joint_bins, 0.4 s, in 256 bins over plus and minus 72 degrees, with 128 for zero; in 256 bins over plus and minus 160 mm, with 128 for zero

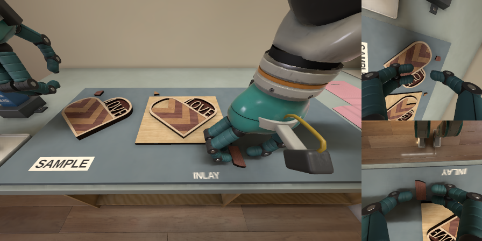R joints 70 49 -77 126 68 -84 1, 309 -109 25, 0 0 -100, -2 100 0, 33, tips 0 -26 130, 12 25 130, -12 25 131. L joints 55 73 -48 126 -116 85 75, 431 268 119, 32 4 -95, 93 20 32, 29, tips 0 24 129, 12 -23 131, -12 -23 131. Torso joints 482. Base. Head 0 45. Camera 189 0 239, 71 0 -71, 0 -100 0

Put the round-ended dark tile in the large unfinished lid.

128 128 128 128 128 128 128 68 128 128 128 128 128 128 128 128 128 123 139 129 130 129 119 105 60 128 128 128 128 128 128 128 128 128 128 128 128 128 128 128
